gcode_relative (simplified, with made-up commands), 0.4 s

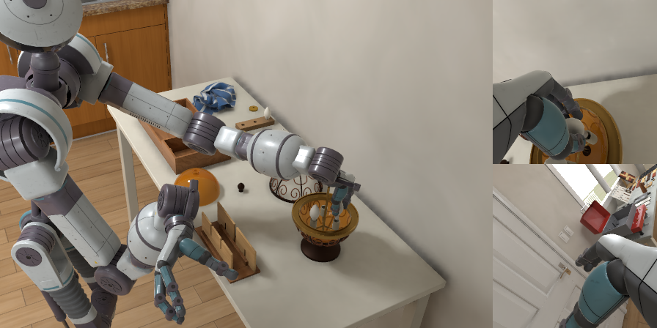R 490 -587 478, 69 -68 -25, -70 -72 0, 119, tips 21 -14 152, 30 130 154, 6 130 155. L 868 7 207, -1 -2 -100, -50 -87 2, 23, tips 22 -36 153, 34 -79 154, 8 -80 154. Base. Camera 558 -1369 1379, 1 80 -59, 100 1 2

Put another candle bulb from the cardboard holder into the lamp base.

T2 G91 G1 X0.2 Y-0.6 Z-14.2 A0.0 B0.0 C0.0 S8.8
